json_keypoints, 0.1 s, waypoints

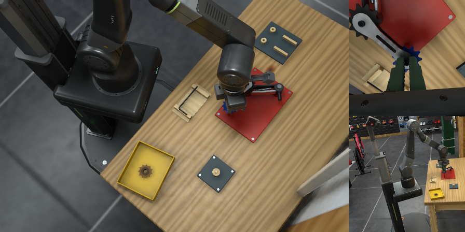R 444 -49 97, 0 0 -100, 43 -90 0, 7. Camera 494 -456 1109, -18 31 -94, 96 28 -9
{"arm": {"points": [444.1, -48.9, 217.4, 437.9, -36.7, 97.4, 449.4, -60.9, 97.3]}}

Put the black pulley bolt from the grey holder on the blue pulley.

{"arm": {"points": [443.6, -48.9, 216.9, 438.7, -31.9, 96.9, 447.7, -65.5, 96.8]}}
